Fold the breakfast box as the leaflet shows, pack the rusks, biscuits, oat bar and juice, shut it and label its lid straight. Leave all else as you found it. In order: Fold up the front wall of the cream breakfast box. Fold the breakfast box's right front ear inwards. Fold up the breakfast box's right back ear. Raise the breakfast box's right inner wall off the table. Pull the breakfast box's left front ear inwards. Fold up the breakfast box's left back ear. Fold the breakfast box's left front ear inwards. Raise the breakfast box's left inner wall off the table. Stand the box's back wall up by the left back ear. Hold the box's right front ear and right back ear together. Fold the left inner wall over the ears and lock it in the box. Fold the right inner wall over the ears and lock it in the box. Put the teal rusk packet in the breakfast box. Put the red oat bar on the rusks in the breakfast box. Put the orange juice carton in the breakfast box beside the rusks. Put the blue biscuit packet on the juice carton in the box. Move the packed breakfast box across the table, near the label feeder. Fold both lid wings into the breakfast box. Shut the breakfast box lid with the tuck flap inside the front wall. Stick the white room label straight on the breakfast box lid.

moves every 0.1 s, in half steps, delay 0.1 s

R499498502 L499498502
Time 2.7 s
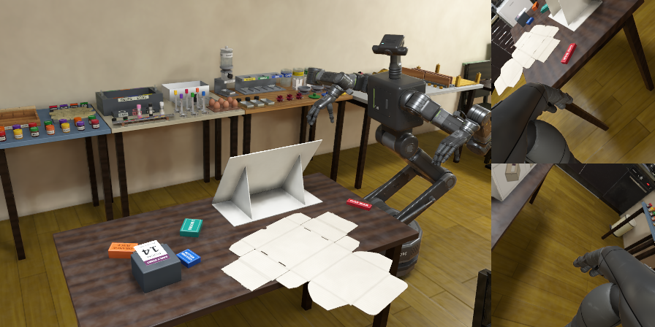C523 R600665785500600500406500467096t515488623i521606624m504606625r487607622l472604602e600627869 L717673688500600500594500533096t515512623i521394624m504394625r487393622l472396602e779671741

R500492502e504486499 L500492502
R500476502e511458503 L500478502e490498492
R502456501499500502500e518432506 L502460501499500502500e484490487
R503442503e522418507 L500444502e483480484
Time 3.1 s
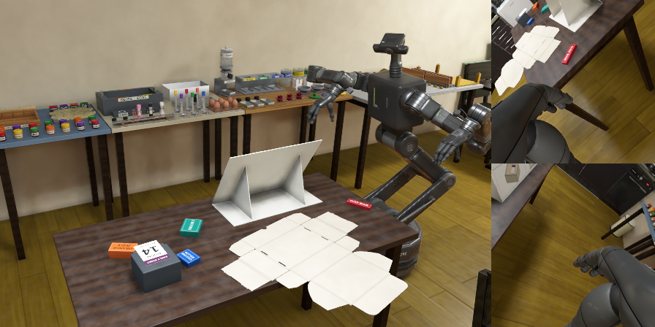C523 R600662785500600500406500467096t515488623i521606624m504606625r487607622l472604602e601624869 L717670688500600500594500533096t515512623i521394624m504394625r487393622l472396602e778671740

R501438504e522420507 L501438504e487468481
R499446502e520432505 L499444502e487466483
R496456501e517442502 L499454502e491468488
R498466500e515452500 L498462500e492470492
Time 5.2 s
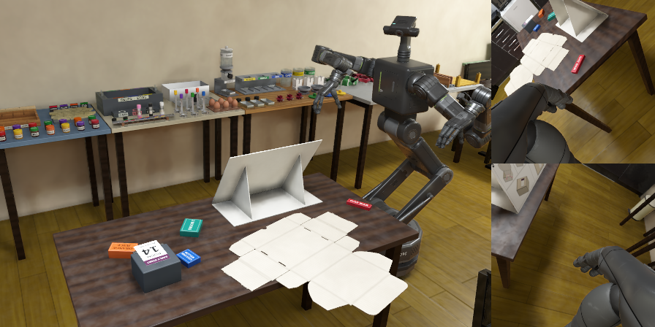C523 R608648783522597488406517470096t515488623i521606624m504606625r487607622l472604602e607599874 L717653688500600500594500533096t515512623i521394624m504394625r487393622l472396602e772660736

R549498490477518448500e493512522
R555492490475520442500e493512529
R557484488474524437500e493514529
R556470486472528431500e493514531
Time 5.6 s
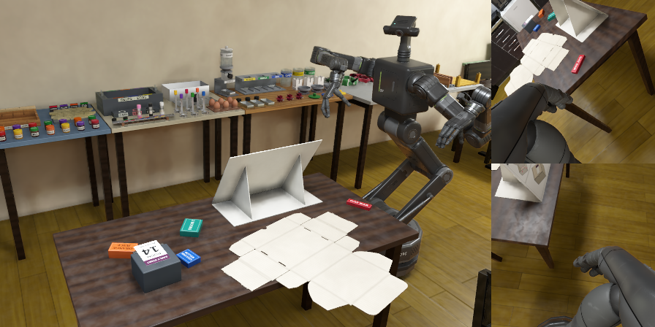C523 R619647780551580470414546477096t515488623i521606624m504606625r487607622l472604602e606601879 L717653688500600500594500533096t515512623i521394624m504394625r487393622l472396602e772660736

R552458485473532424500e494514533
R546440484472538416500e495514536
R534432487475542411500e495518536
R519418487476546405500e496518540
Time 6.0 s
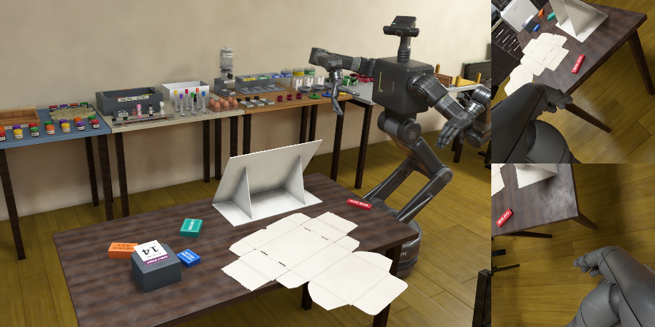C523 R631637775573538443444581482096t515488623i521606624m504606625r487607622l472604602e605603886 L717653688500600500594500533096t515512623i521394624m504394625r487393622l472396602e772660736

R499412490477546403500e496524542
R480406495480550398500e498522542
R459406500483552391500e500522548
R436406506485552386500e502520547
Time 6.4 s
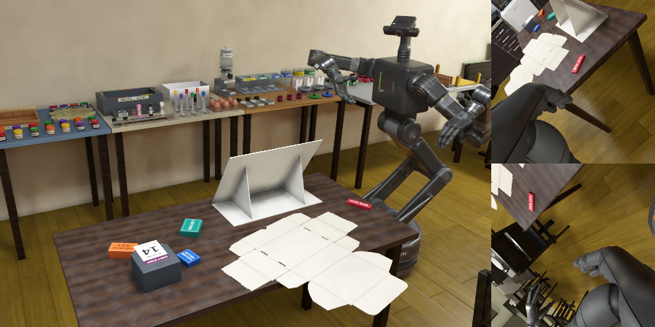C523 R629617772556482419500598479096t515488623i521606624m504606625r487607622l472604602e604607894 L717653688500600500594500533096t515512623i521394624m504394625r487393622l472396602e772660736

R415420515487552386500e503522543
R397430524488554381500e505524550
R385452533490552379500e506524548
R373474545491552376500e508524548
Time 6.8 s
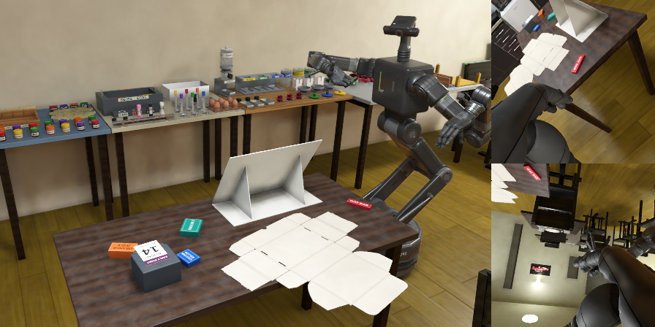C523 R610601775496454411559571460096t515488623i521606624m504606625r487607622l472604602e605611903 L717653688500600500594500533096t515512623i521394624m504394625r487393622l472396602e772660736

R369496554491550374500e510520549
R374520563491548376500
R381542569494548378500
R396560576494546378500
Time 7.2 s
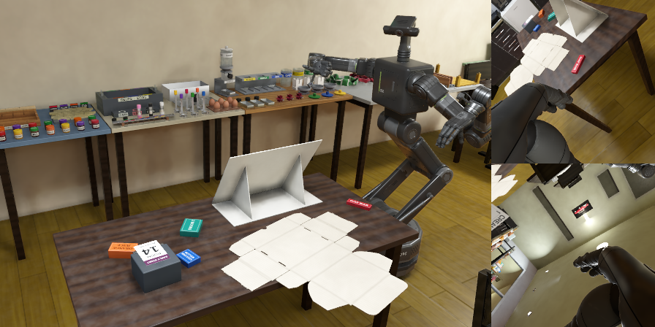C523 R583602786436480426575507434096t515488623i521606624m504606625r487607622l472604602e607614913 L717653688500600500594500533096t515512623i521394624m504394625r487393622l472396602e772660736

R413574580495546382500
R430584584495546384500
R452584587494546388500
R473572587496548394500e519510541
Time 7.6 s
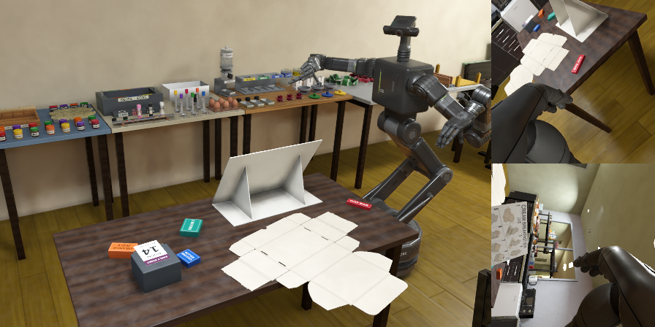C523 R566620802423539449534457416096t515488623i521606624m504606625r487607622l472604602e610617922 L717653688500600500594500533096t515512623i521394624m504394625r487393622l472396602e772660736

R489550585499546405500e517502535
R506526579501542421500e516492531
R516506572505538437500e512488524
R523494564505534447500e512484522
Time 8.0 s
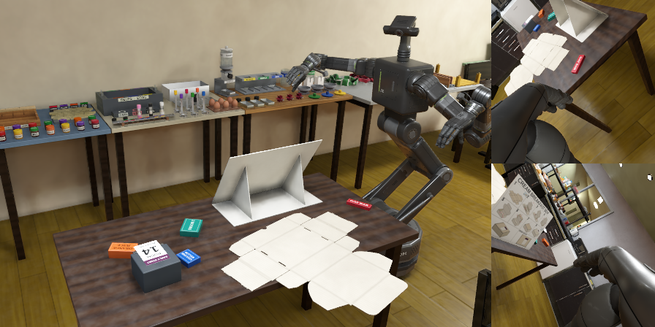C523 R566630819448579468478452415096t515488623i521606624m504606625r487607622l472604602e613618929 L717653688500600500594500533096t515512623i521394624m504394625r487393622l472396602e772660736

R528488561507530455500e511484518
R531486556507528461500e510484516
R532488554508524465500e507490511
R533490549509520469500e506490509
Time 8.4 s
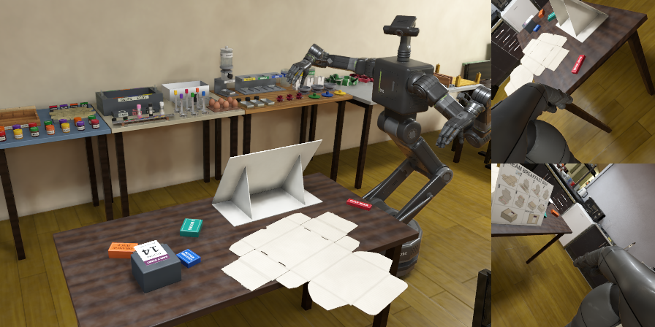C523 R573629831469593480449466421096t515488623i521606624m504606625r487607622l472604602e616615933 L717653688500600500594500533096t515512623i521394624m504394625r487393622l472396602e772660736

R532490545510518473500e507490511
R531488542509516477500e506490507
R526494537507514480500
R522494530506512482500
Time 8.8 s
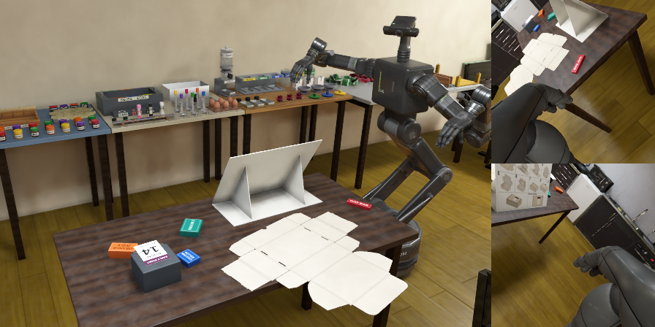C523 R580627840484598489435481427096t515488623i521606624m504606625r487607622l472604602e617613936 L717653688500600500594500533096t515512623i521394624m504394625r487393622l472396602e772660735

R517494525505508486500
R513496519504506491500
R507498513503504495500
R503498505
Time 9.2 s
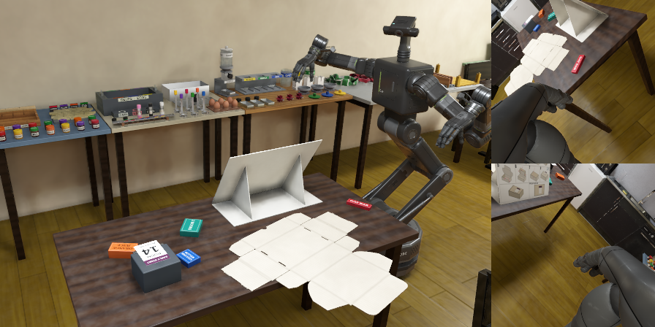C523 R584627845492599492429489430096t515488623i521606624m504606625r487607622l472604602e618612937 L717653688500600500594500533096t515512623i521394624m504394625r487393622l472396602e772660735

hold
hold
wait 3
R497500503
R495500503
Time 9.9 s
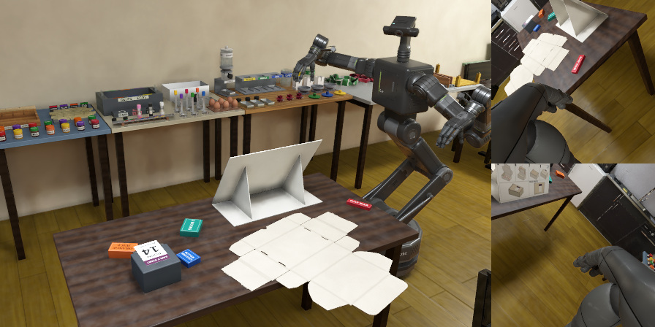C523 R584626845492599493429489430096t515488623i521606624m504606625r487607622l472604602e618612937 L717653688500600500594500533096t515512623i521394624m504394625r487393622l472396602e772660735

hold
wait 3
L496498501
L490500502
L482500502500500502500
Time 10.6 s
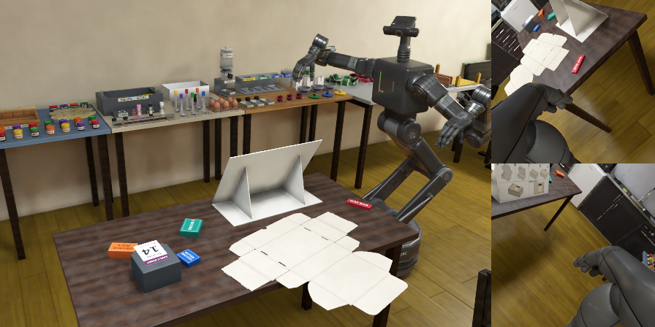C523 R584626845492599493429489430096t515488623i521606624m504606625r487607622l472604602e618612937 L717653688500600500594500533096t515512623i521394624m504394625r487393622l472396602e772660735

L474500503503502503500e486508493
L466500505504502507500e479510491
L458502505504504507500e477512489
L452502506504504509500e474512488
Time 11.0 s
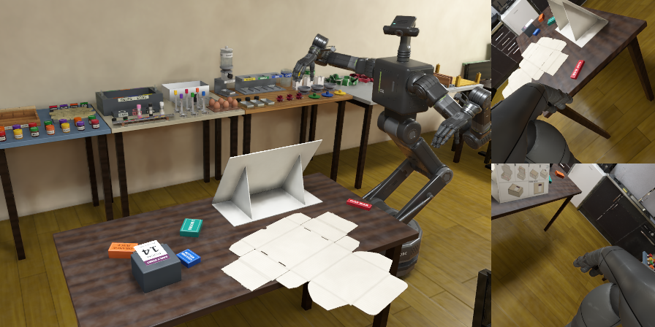C523 R584626845492599493429489430096t515488623i521606624m504606625r487607622l472604602e618612937 L712654689496600502595503532096t515512623i521394624m504394625r487393622l472396602e770661734

L444498508504504509500e469512483
L435496510507504511500e465514482
L427494514507506513500e460512479
L422492518507508513500e455512478
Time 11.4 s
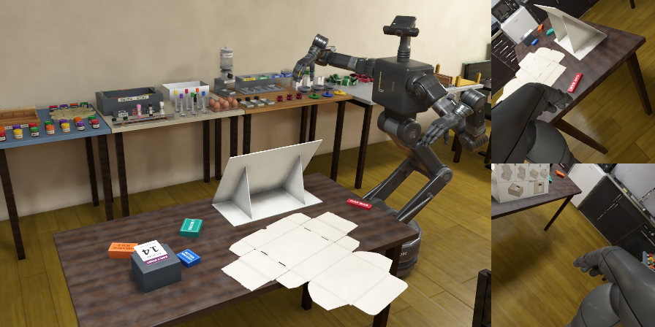C523 R584626845492599493429489430096t515488623i521606624m504606625r487607622l472604602e618612937 L701654691490599506595507529096t515512623i521394624m504394625r487393622l472396602e764664731

L419488521507508513500e453510479
L413484524508508515500e448508476
L410478527508508515500e444506475
L405474532510510514500e440504474
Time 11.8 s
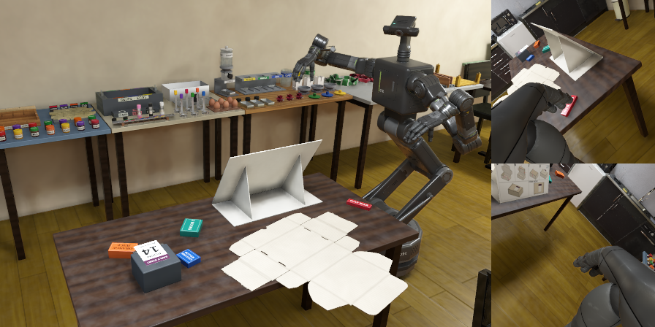C523 R584626845492599493429489430096t515488623i521606624m504606625r487607622l472604602e618612937 L684652695482598512596515524096t515512623i521394624m504394625r487393622l472396602e755665727

L404470537510510514500e438498475
L403468541510512514500e438498475
L403466547510514514500e434496476
L402466554510518514500e431494478
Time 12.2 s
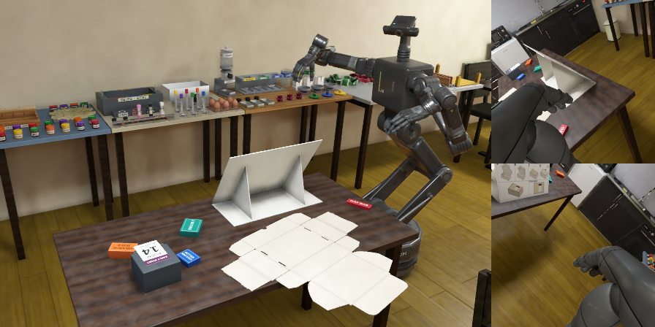C523 R584627845492599493429489430096t515488623i521606624m504606625r487607622l472604602e618612937 L665646702475595520596521518096t515512623i521394624m504394625r487393622l472396602e743665722

L402470562512520514500e428496483
L404474568514524513500e427498488
L403480574516528513500e421498491
L403482580515534511500e418498496
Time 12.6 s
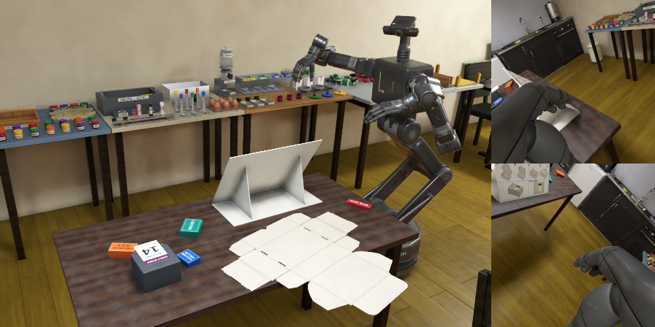C523 R583627845492599493429489430096t515488623i521606624m504606625r487607622l472604602e618612937 L646640715472590532596528506096t515512623i521394624m504394625r487393622l472396602e729664717

L401484589515538511500e414496501
L403484599515540511500e410494504
L407482604513540511500e411490506
L411478611511540510500e409482509
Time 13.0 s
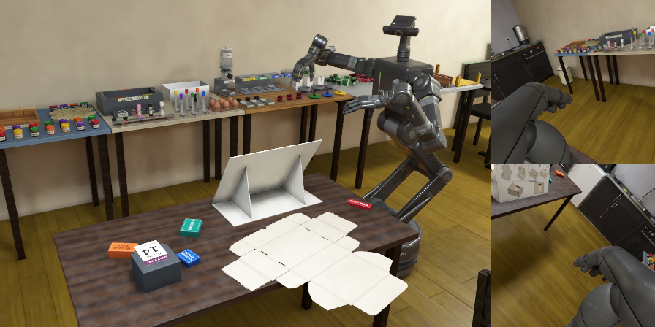C523 R583627845492599493429489430096t515488623i521606624m504606625r487607622l472604602e618612937 L627637733477585547593534485096t515512623i521394624m504394625r487393622l472396602e712662717

L418474616508540508500e410472511
L426472622505540505500e410464512
L432472623503538503500e412458512
L438472623499536504500e415450513
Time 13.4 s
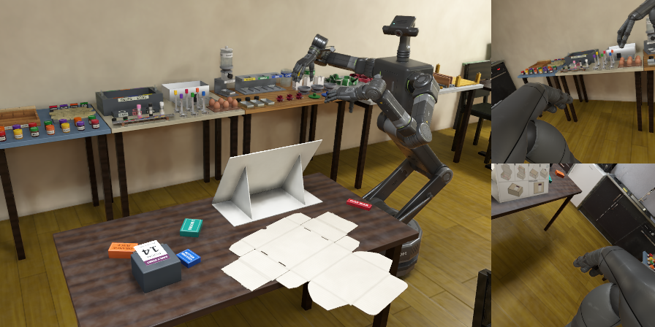C523 R583627845492599493429489430096t515488623i521606624m504606625r487607622l472604602e618612937 L611632756488582556584538462096t515512623i521394624m504394625r487393622l472396602e695657718

L448476619495532503500e421446516
L455478617492530502500e426438519
L460482611490528501500e431432520
L464486602488524501500e439428520
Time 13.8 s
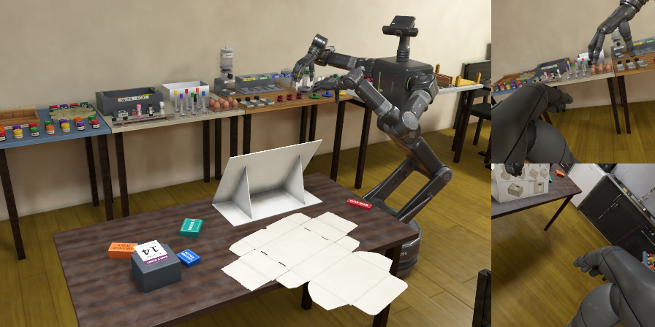C523 R583627845492599493429489430096t515488623i521606624m504606625r487607622l472604602e618612937 L601628778500584554573537443096t515512623i521394624m504394625r487393622l472396602e679646721

L470492592486520502500e444428523
L472494584482518501500e451424525
L476500574480514501500e455422526
L476502560480510501500e465422523
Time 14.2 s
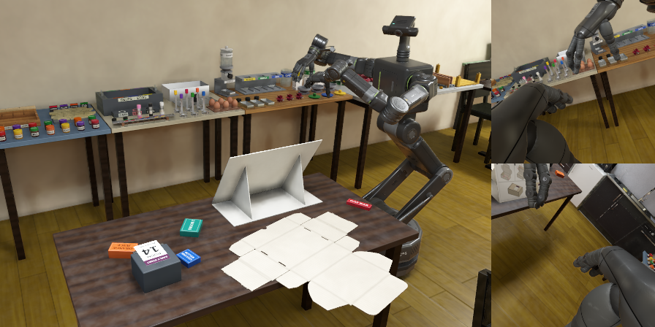C523 R583627845492599493429489430096t515488623i521606624m504606625r487607622l472604602e618612937 L595627796507590543564529429096t515512623i521394624m504394625r487393622l472396602e667631726

L477504549480506501500e471424524
L476502537478504503500e475424525
L478502526476502504500e482426525
L477502516476500504500e484430527
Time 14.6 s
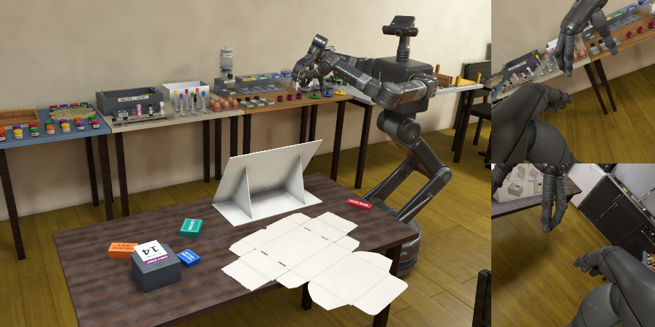C523 R583627845492599493429489430096t515488623i521606624m504606625r487607622l472604602e618612937 L589629804508595529561519423096t515512623i521394624m504394625r487393622l472396602e661616731

L479500507478498503500e490434525
L477500500479498505500e494440524
L478496493479496507500e495442522
Re497506497 L479496489481496507500e498446523
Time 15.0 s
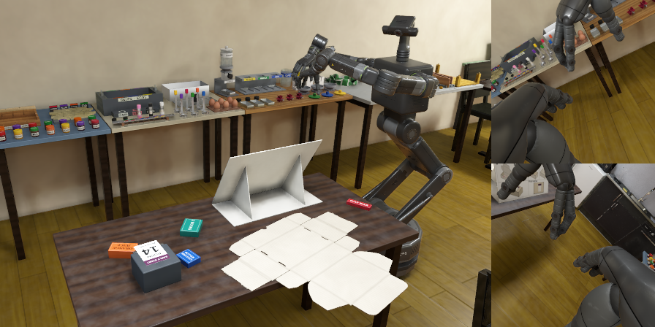C523 R583627845492599493429489430096t515488623i521606624m504606625r487607622l472604602e618612937 L584630805505599514561508421096t515512623i521394624m504394625r487393622l472396602e658603736

L482492486483494506500e501450520
L483492484485494506500e502458518
R503496497500500500500 L485486483485496506500e502462518
L487488483487496505500e502464518
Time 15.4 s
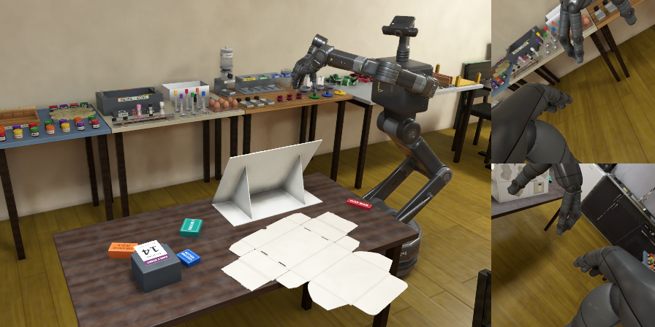C523 R583627845492599493429489430096t515488623i521606624m504606625r487607622l472604602e618612937 L580629802501600503564502423096t515512623i521394624m504394625r487393622l472396602e658593740

R504498499 L490490486489496505500e503474514
L493492487493496504500e504480509
R502496500 L495492489495498503500e500486508
L498494490497498503500
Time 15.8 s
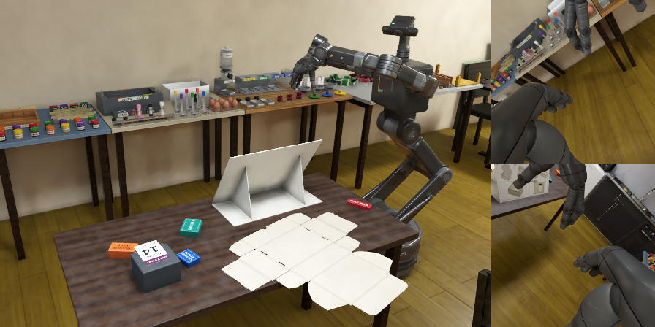C523 R583627845492599493429489430096t515488623i521606624m504606625r487607622l472604602e618612937 L578627799498600496566498425096t515512623i521394624m504394625r487393622l472396602e659587742

hold
hold
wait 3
L506496499
hold
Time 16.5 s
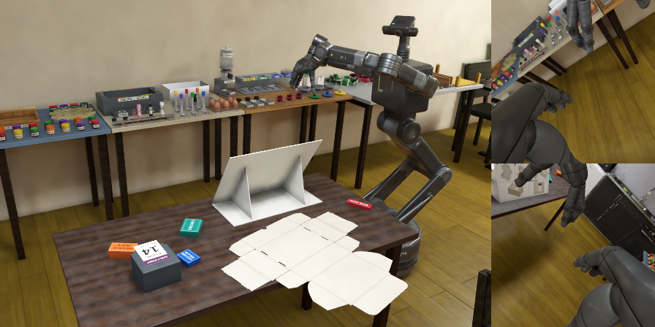C523 R583627845492599493429489430096t515488623i521606624m504606625r487607622l472604602e618612937 L577627799497600495566498425096t515512623i521394624m504394625r487393622l472396602e659586743

hold
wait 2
B503498502
B507495506
B512492510
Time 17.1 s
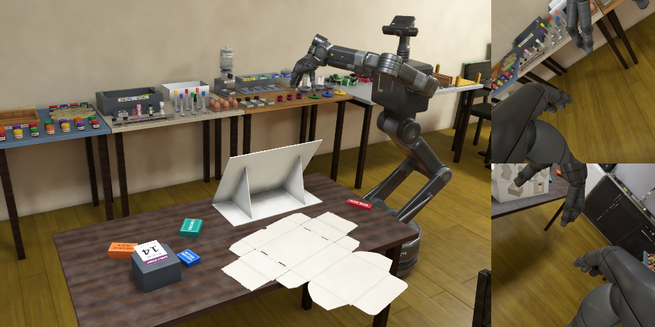C523 R583627845492599493429489430096t515488623i521606624m504606625r487607622l472604602e618612937 L577626799497600495566498425096t515512623i521394624m504394625r487393622l472396602e659586742

B516489514
B521486517
B526483521
B531480525
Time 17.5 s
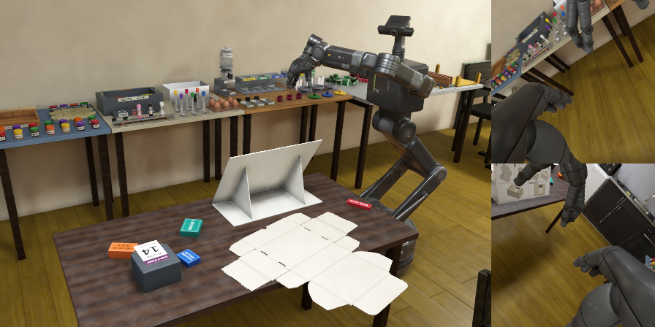C523 R576627842493599492432489428096t515488623i521606624m504606625r487607622l472604602e607612935 L572626795497600495569498428096t515512623i521394624m504394625r487393622l472396602e656586743

B535478529
L500498498 B539475532
B542473535
B546471538
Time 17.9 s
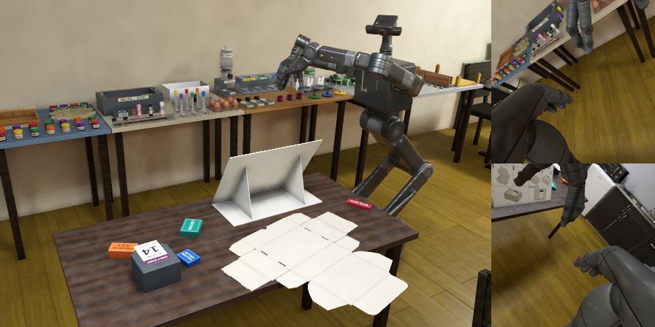C523 R560627835493599492438489422096t515488623i521606624m504606625r487607622l472604602e583612930 L559626788498600495575498433096t515512623i521394624m504394625r487393622l472396602e647586742

B550469542
B553467543
B556465546
B558464547
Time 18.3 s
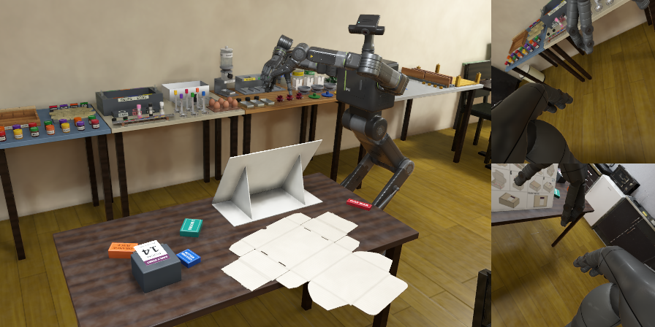C523 R538627823494599491447489416096t515488623i521606624m504606625r487607622l472604602e550612920 L543626776498600495582498443096t515512623i521394624m504394625r487393622l472396602e636586740

B560463550
B562462551
B564460553
B565459553
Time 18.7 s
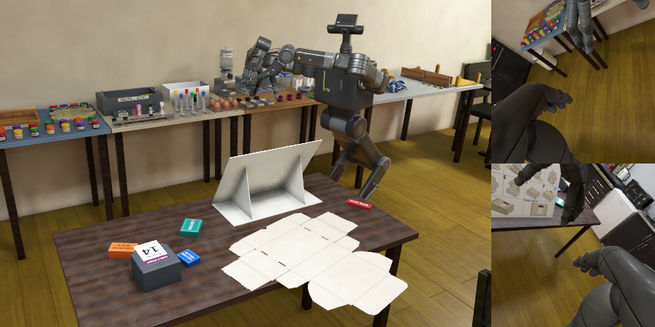C523 R513627804496599490460489409096t515488623i521606624m504606625r487607622l472604602e511612902 L525626758499600494589498455096t515512623i521394624m504394625r487393622l472396602e622586736

B565460553
B566460554
B566460554
B566459554
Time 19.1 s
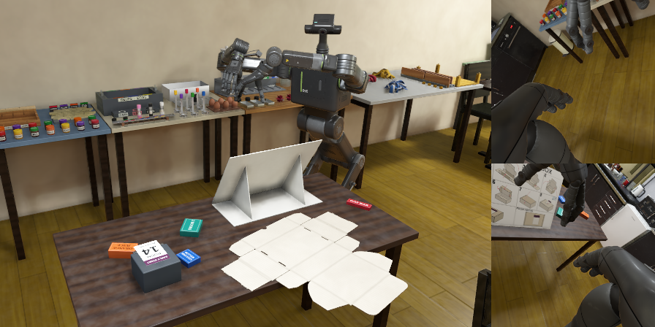C523 R489627780497599490474489404096t515488623i521606624m504606625r487607622l472604602e473612876 L508626737500600494595498469096t515512623i521394624m504394625r487393622l472396602e608586730

B566460554
B565460553
B564461552
B562462551
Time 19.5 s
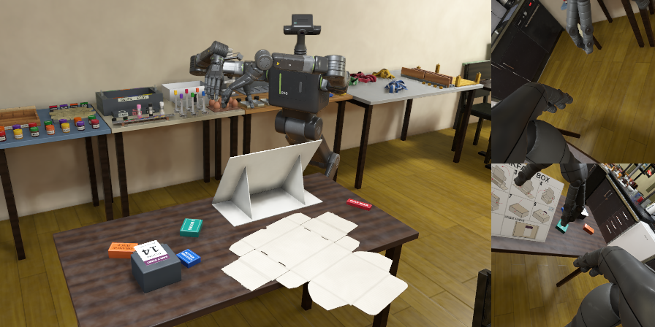C523 R470627752499599490490489401096t515488623i521606624m504606625r487607622l472604602e439612845 L495626712501600495599498484096t515512623i521394624m504394625r487393622l472396602e595586721

B560463549
B556465546
B553467544
B550468542
